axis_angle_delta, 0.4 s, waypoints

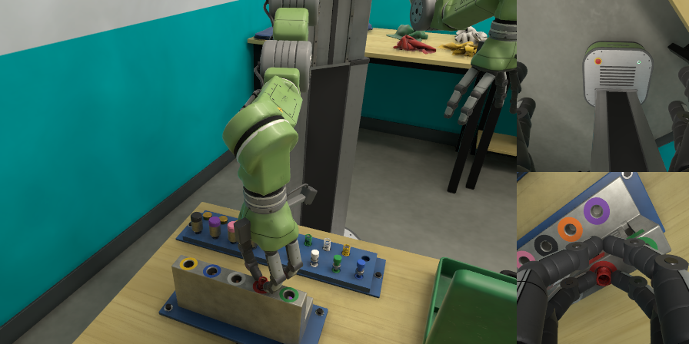R 493 -442 131, -2 8 -100, 97 23 0, 0, tips 18 -6 146, 18 7 146, -18 14 147, -18 -13 147. L 374 102 283, 0 0 -100, 0 -100 0, 126, tips 18 74 147, 18 -74 147, -18 -74 147, -18 74 147. Base. Camera 904 -634 595, -79 33 -51, 39 92 -1

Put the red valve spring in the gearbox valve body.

right position: -0.2 0.6 1.8; gripper: 2.5; thumb: 0.0 -1.4 0.1; index: 0.0 1.3 0.1; middle: 0.0 0.6 0.0; ring: 0.0 -0.6 0.0
left rotation: -0.68 0.73 0.02 0.1
base: 0.0 0.0 0.0
